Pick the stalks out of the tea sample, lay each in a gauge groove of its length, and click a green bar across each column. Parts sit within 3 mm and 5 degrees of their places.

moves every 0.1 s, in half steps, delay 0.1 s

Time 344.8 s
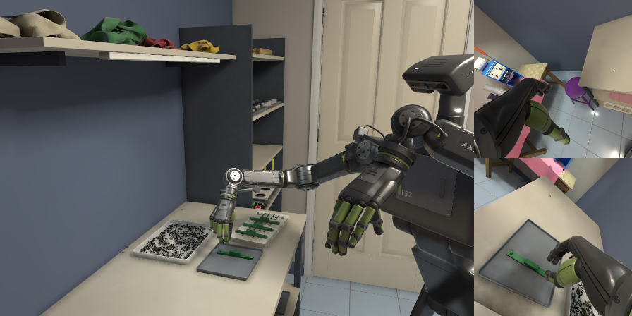C514 R491651548500600501465501406019t515530624i524564625m507564625r490540566l479539560e568607587 L553577403501600500588499548096t515512623i521394624m504394625r487393622l472396602e631554365

R502496498
hold
hold
R520512495498500500500
R536526493
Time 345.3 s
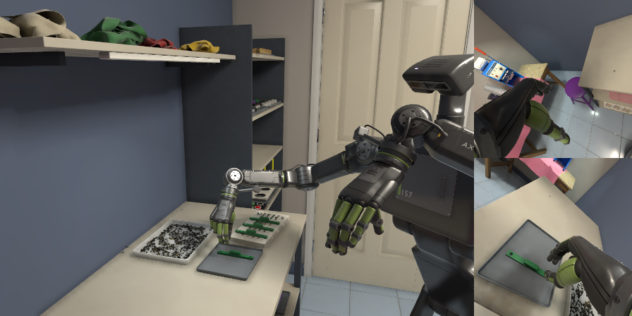C514 R491651548500600501465501406019t515530624i524564625m507564625r490540566l479539560e568607587 L553577403501600500588499548096t515512623i521394624m504394625r487393622l472396602e631554365

R538536491
R532536493
R522532493
R512524496
R506512498
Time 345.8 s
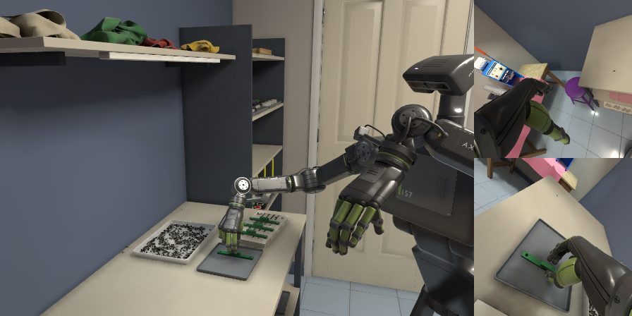C514 R498660546500600500465500406019t515530624i524564625m507564625r490540566l479539560e575611589 L553577403501600500588499548096t515512623i521394624m504394625r487393622l472396602e631554365

hold
hold
Rt500505500i500496500m500495500
hold
Rt500505500i500495500m500495500
Rt500505500i500495500m500495500
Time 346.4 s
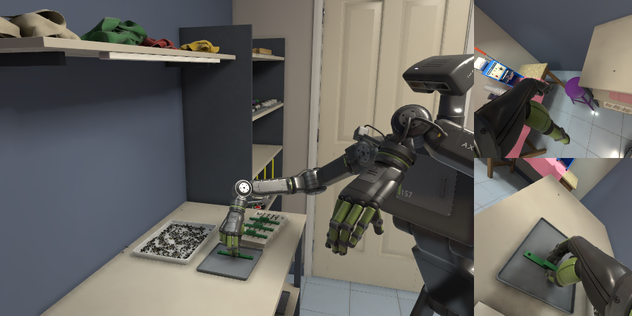C514 R499662546500600500465500406012t515533624i524561625m507561625r490540566l479539560e576612589 L553577403501600500588499548096t515512623i521394624m504394625r487393622l472396602e631554365

Rt499500500i500495500m500499500
Rt500504499i500499500m499498499
R502498500t501510496i499497498m499496497r500500498l500500498
Rt502516494i499495497m499494496r500500497
R502496498m500494497l501500497
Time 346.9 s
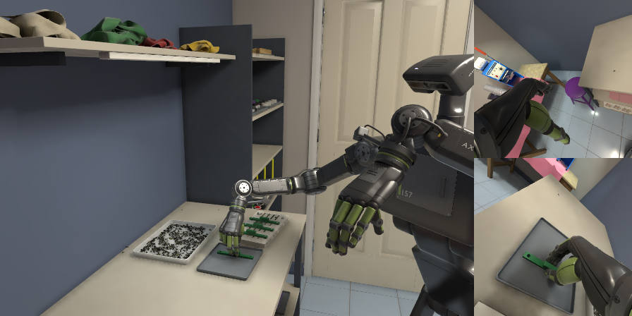C514 R499662546500600500465500406008t515535625i524559626m506559625r490540565l479539559e576612589 L553577403501600500588499548096t515512623i521394624m504394625r487393622l472396602e631554365

R502488498t501513496i499493498m500493498r500500497
R502478500r500500497l501501497
R504462500
R504454500m499493497r500500497l500500498
R502466500l500500498
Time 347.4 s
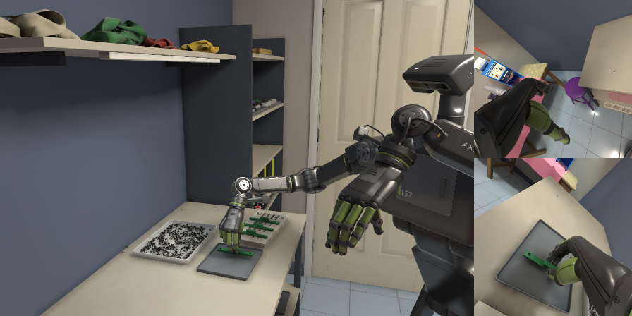C514 R499657546500600500465500406007t515536624i524558625m507558626r491540561l479540555e576610590 L553577403501600500588499548096t515512623i521394624m504394625r487393622l472396602e631554365

R502486500r499501497l500500498
hold
Rl500501498
hold
Rr500501499l500501499
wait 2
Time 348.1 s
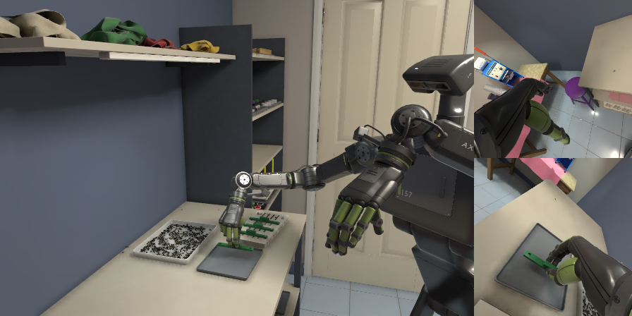C514 R499654546500600500465500406007t515536624i524558625m506558625r490542556l478541551e575609591 L553577403501600500588499548096t515512623i521394624m504394625r487393622l472396602e631554365

Rr500502499
hold
hold
R513482520
R523468543
R536472569500502500500
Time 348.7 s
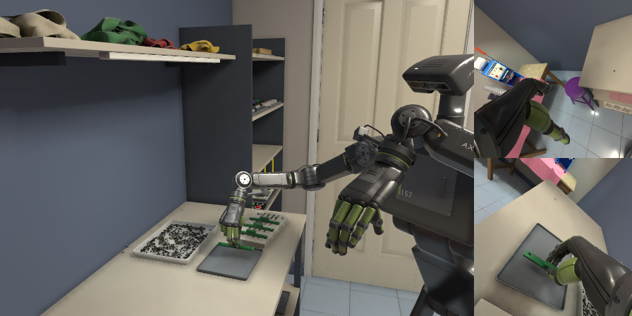C514 R499652548500600500465500406007t515536624i524558625m506558625r490543556l478541551e576608592 L553577403501600500588499548096t515512623i521394624m504394625r487393622l472396602e631554365

R547482587
R551492595500502500500
R549496597
R549500597502502498500
R549500595502504498500i498492497
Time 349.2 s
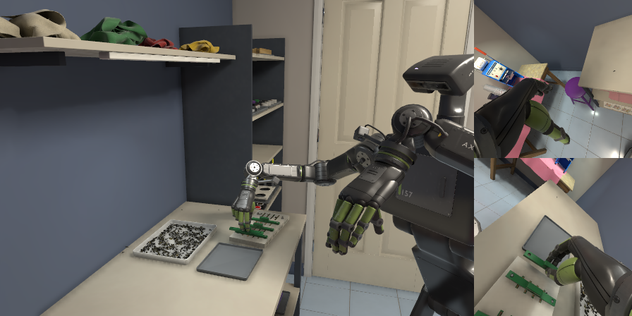C514 R510648570499600499464499407007t515536624i524558625m506558625r490543556l478541551e590606599 L553577403501600500588499548096t515512623i521394624m504394625r487393622l472396602e631554365

R551500597
R551500597500502500500
R551500597
R551500597502502498500
R549498595502502498500
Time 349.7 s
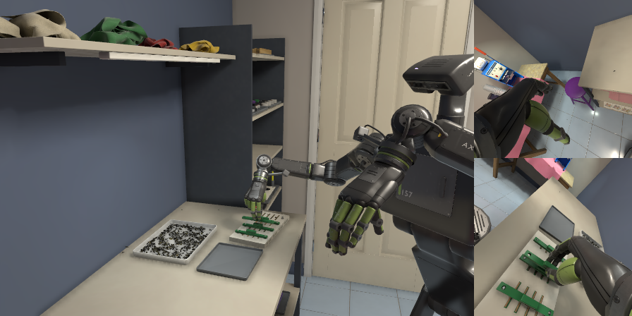C514 R523648597499600499462499408007t515536624i523558625m506558625r490543556l478541551e601607602 L553577403501600500588499548096t515512623i521394624m504394625r487393622l472396602e631554365

R549500595502502498500
R549502595502502498500
R546506585502502500500
R532518555
R515530526
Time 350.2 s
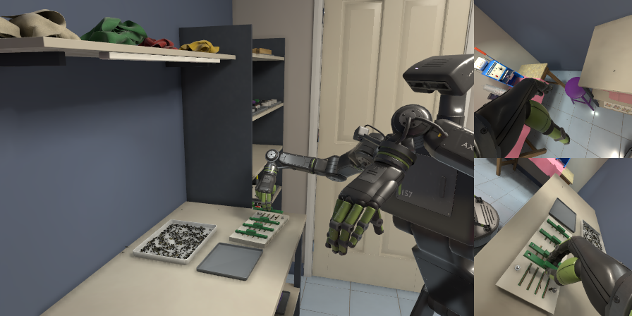C514 R535649622499600500460499409007t515536624i523558625m506558625r490543556l478541551e603602604 L553577403501600500588499548096t515512623i521394624m504394625r487393622l472396602e631554365

R504522506
R502506500
hold
hold
hold
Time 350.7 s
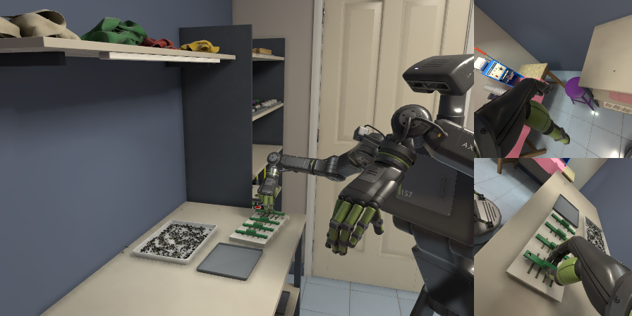C514 R537653625499600500460500409007t515536624i523558625m506558625r490543556l478541551e602603604 L553577403501600500588499548096t515512623i521394624m504394625r487393622l472396602e631554365

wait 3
Rt500513496
hold
hold
R504498500500502500500
R504500500498502504500
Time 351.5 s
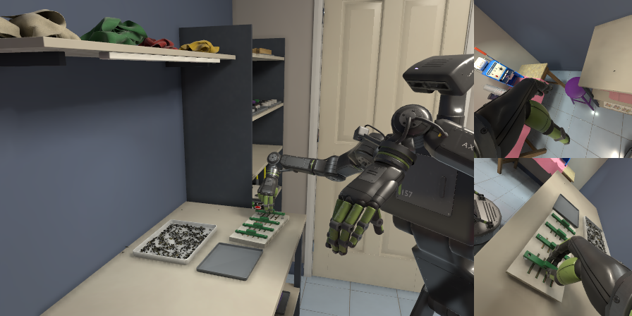C514 R537653625499600500459500409007t515536624i523558625m506558625r490543556l478541551e602603604 L553577403501600500588499548096t515512623i521394624m504394625r487393622l472396602e631554365

R506502498498502506500
R504504498
R502506498
R502506498
R502506498
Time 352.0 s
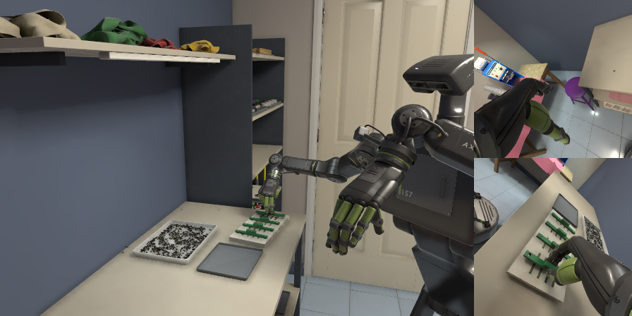C514 R538655625497600499458498409007t515536624i523558625m506558625r490543556l478541551e603604603 L553577403501600500588499548096t515512623i521394624m504394625r487393622l472396602e631554365

R502504500
R502504500
R502504498
R502506498
R502496500
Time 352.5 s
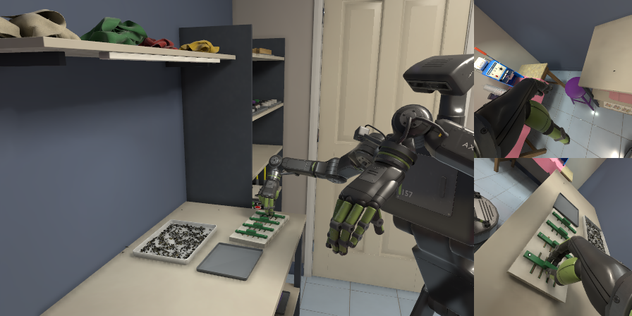C514 R537656625497600499458498409007t515536624i523558625m506558625r490543556l478541551e603605603 L554577403501600500588499548096t515512623i521394624m504394625r487393622l472396602e631554365

R502496500
hold
hold
hold
hold
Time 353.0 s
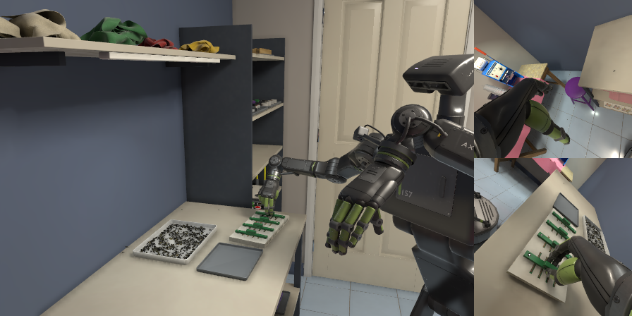C514 R537656625497600499458498409007t515536624i523558625m506558625r490543556l478541551e603605603 L553577403501600500588499548096t515512623i521394624m504394625r487393622l472396602e630554365

hold
hold
hold
R502500498t502521492i498490496m500490495r500500501
R502504498t503529487i498486494m499486493
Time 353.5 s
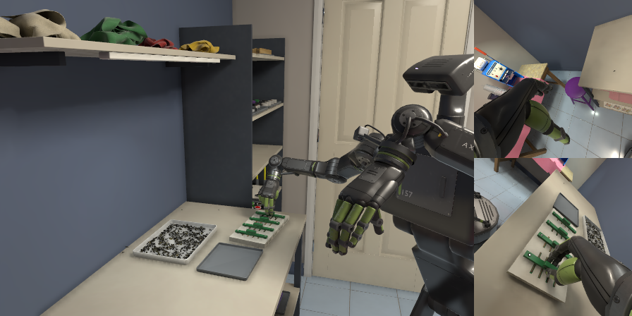C514 R537656625497600499458498409007t515536624i523558625m506558625r490543556l478541551e603605603 L553577403501600500588499548096t515512623i521394624m504394625r487393622l472396602e631554365

R502508500
R502512500t503529487i498485494m499486493r500500499
R502516500i497485494
R502518500
R504522500
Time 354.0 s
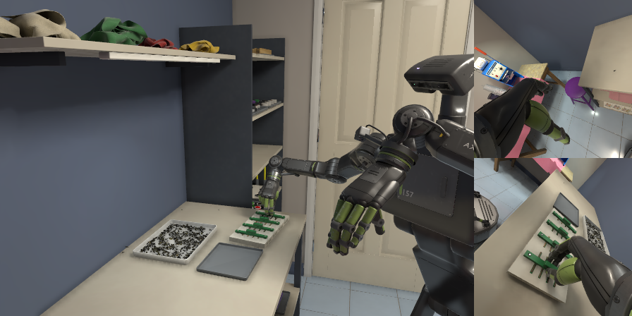C514 R537657625496600499458498409006t515536624i524557625m506557625r490543556l478541551e602605603 L554577403501600500588499548096t515512623i521394624m504394625r487393622l472396602e630554365

R504526500t504530486i497486494
R500500500
hold
R500502500
hold
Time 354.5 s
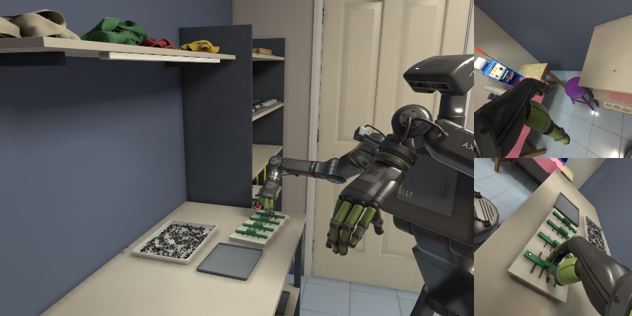C514 R537657625497600499458498409006t515536624i523557625m506557624r490543556l478541551e602605603 L553577403501600500588499548096t515512623i521394624m504394625r487393622l472396602e630554365

hold
hold
R502496498
R502492498
R502492500
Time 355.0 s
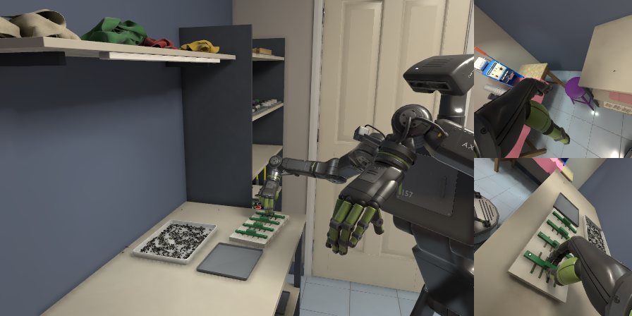C514 R537657625497600499458498409006t514536624i522557625m506557625r490543556l478541551e602605603 L553577403501600500588499548096t515512623i521394624m504394625r487393622l472396602e630554365

hold
R502492498500500500500
hold
hold
R502496498
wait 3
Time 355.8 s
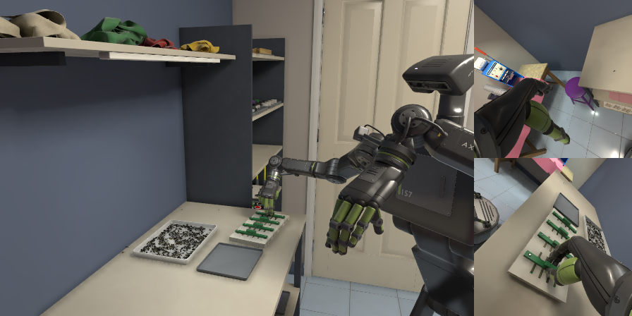C514 R537657625497600499458498409006t514536624i522557625m506557625r490543556l478541551e603605603 L553577403501600500588499548096t515512623i521394624m504394625r487393622l472396602e631554365

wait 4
Rt503524490i499489496m500488494
Rt501510497i500496499m500495498
Rt500499500i500501500m500501500
Rt500497500i499503500m499503500
Rt500496500i500505500m499505500
Ri500504500
Rt500497500i500501500r500499501l500500501
R502500500i500501500m501501500r500498504
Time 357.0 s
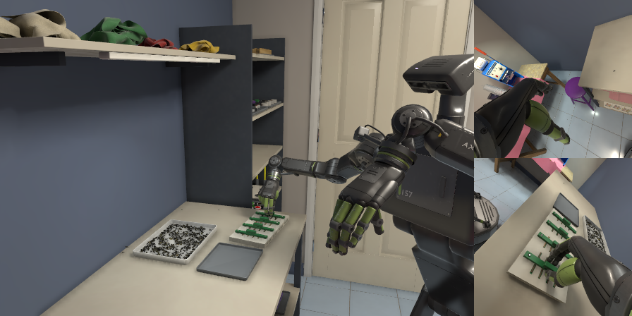C514 R537656625497600499458498409016t515531624i523562625m505562625r490543556l478541551e603605603 L553577403501600500588499548096t515512623i521394624m504394625r487393622l472396602e631554365

R502498500m501501500r500499503l501498505
R502486498i501501500r500499506l500499503
R502474498r500499505
R504462500r500500504l501498503
R502454500t501495500i500505500m500505500r500500502l501498503
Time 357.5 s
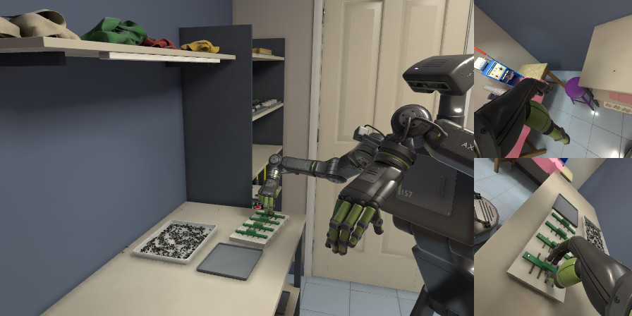C514 R537654625497600499458498409018t514530624i524563625m506564625r490541562l478540555e603604603 L553577403501600500588499548096t515512623i521394624m504394625r487393622l472396602e631554365

R502448498t501483500i500517500m500517500r500500502l501499503
R504444496t500480500i500520500m500520500
R514432486t500485500i500515500
R525420471l500501501
R539422453
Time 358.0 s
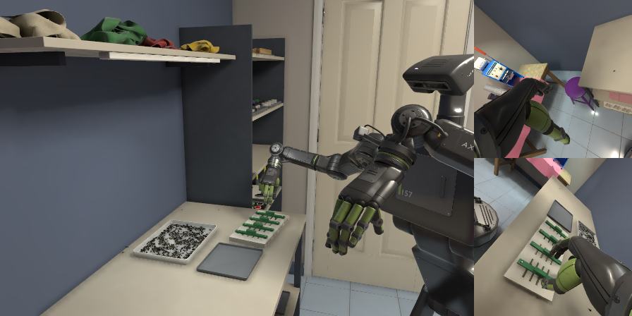C514 R538640624497600499458498409056t515511625i524582625m506583625r490541565l479538558e606601605 L553577403501600500588499548096t515512623i521394624m504394625r487393622l472396602e631554365

R546434443498500500500
R550444439e552514492
R548450441e546510493
R539460455
R525472469
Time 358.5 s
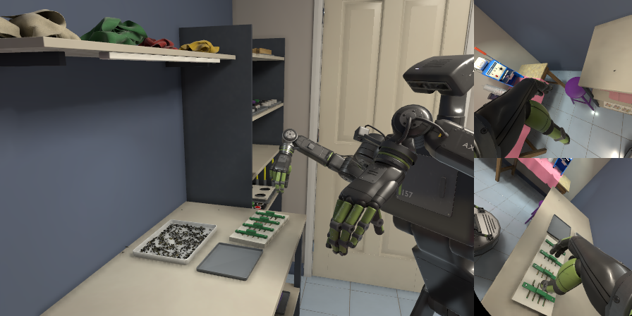C514 R550623610497600500458499409060t515509625i524584625m506585625r490541565l479539559e619604604 L554577403501600500588499548096t515512623i521394624m504394625r487393622l472396602e631555365

R513486482
hold
hold
hold
hold
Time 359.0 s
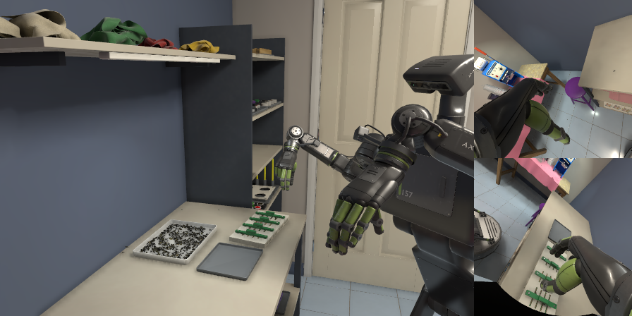C514 R553619606497600499458498409060t515509625i524584625m506585625r490541565l479539559e621605603 L553577403501600500588499548096t515512623i521394624m504394625r487393622l472396602e630554365

hold
hold
hold
hold
hold
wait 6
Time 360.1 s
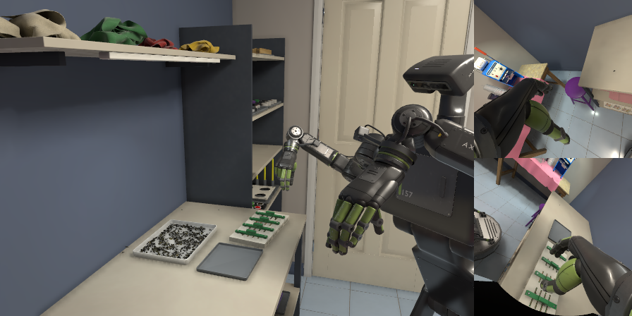C514 R553619606497600499458498409060t515509625i524584625m506585625r490541565l479539559e621605603 L553577403501600500588499548096t515512623i521394624m504394625r487393622l472396602e630554365

hold
hold
hold
hold
hold
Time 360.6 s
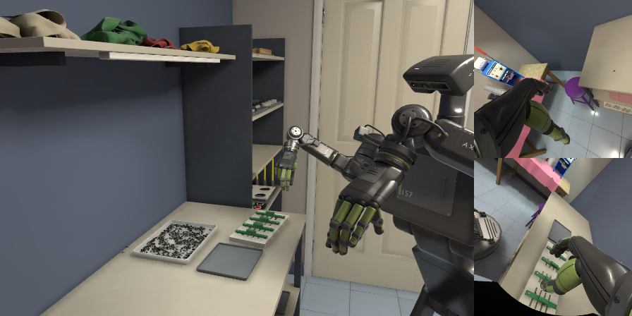C514 R553619606497600499458498409060t515509625i524584625m506585625r490541565l479539559e621605603 L553577403501600500588499548096t515512623i521394624m504394625r487393622l472396602e630554365

hold
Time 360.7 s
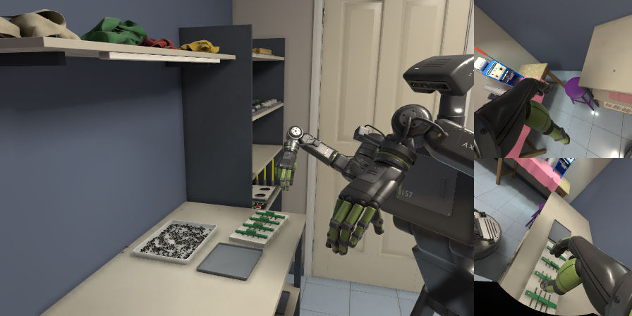C514 R553619606497600499458498409060t515509625i524584625m506585625r490541565l479539559e621605603 L553577403501600500588499548096t515512623i521394624m504394625r487393622l472396602e630554365

hold
hold
hold
hold
hold
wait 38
done
